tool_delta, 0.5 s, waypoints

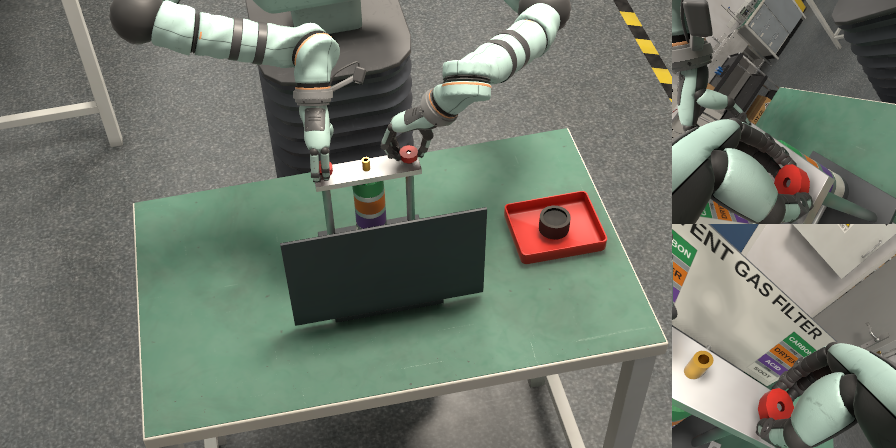R -118 1255 1246, 1 100 0, -8 0 -100, 24, tips 13 21 104, 18 58 105, 3 58 105. L 29 1255 1271, 0 100 0, 99 0 -15, 24, tips 14 -22 104, 18 -57 105, 3 -58 105. Base. Camera 1479, -6 75 66, 100 8 0

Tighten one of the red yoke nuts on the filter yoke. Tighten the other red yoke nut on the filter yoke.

R500500500500499477507t499496500i500504500m500505500 L499501500500499477507t500504500i500497500m500497500 B500500500
